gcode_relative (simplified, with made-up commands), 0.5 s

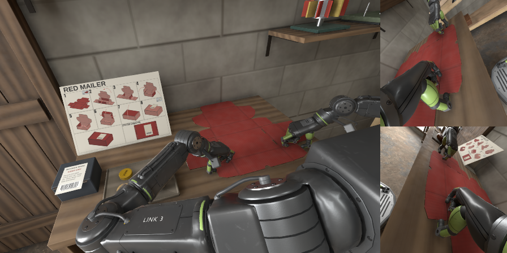R 386 -165 840, 4 9 -99, 34 93 10, 30, tips 15 15 107, 16 77 108, 7 43 75, -10 40 67, -21 39 59. L 386 150 840, 3 -9 -100, -33 94 -10, 31, tips 16 -15 107, 16 -77 108, 6 -44 74, -10 -40 67, -21 -39 60. Base. Camera -64 351 1379, 80 -17 -57, -26 -96 -8

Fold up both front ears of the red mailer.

T1 G91 G1 X-0.4 Y4.0 Z13.0 A0.1 B0.0 C-0.4 S15.4
T1 M100 (thumb) 0.3 1.1 -0.7
T2 G91 G1 X-0.5 Y-4.8 Z13.1 A-0.4 B0.4 C0.3 S15.9
T2 M100 (thumb) 0.4 -2.4 -1.0
